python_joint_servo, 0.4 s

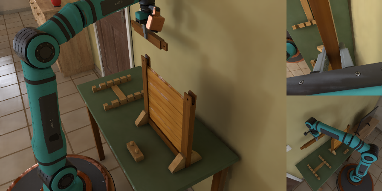R joints -43 4 82 0 93 109, 530 433 1081, 0 0 -100, 91 41 0, 24. Base. Camera 464 -731 1585, 1 80 -60, 100 -6 -5
arm.servo_j([-0.746, 0.075, 1.434, -0.002, 1.624, 1.897])
arm.gripper.move(0.024)
base.move(0.000, 0.000, 0.000)

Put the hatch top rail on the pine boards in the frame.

arm.servo_j([-0.594, -0.011, 1.451, 0.000, 1.695, 1.745])
arm.gripper.move(0.000)
